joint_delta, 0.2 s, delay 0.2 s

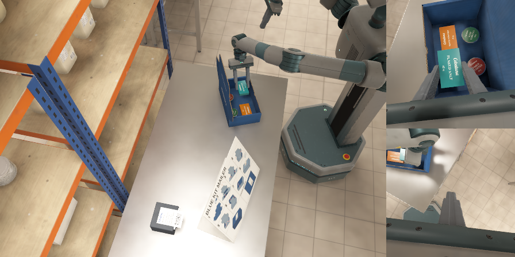R joints 111 56 -82 128 -79 98 -107, 497 -271 322, 26 0 -97, 0 -100 0, 0. L joints 98 -17 -121 54 -75 94 -25, 643 -64 95, -1 47 -88, 100 0 -1, 53. Torso joints 695. Base. Camera 1044 1074 1626, -5 -51 -86, -98 17 -5

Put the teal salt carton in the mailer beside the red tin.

R507498503495508505498500 L432497503476442479508490 T493 B500500500
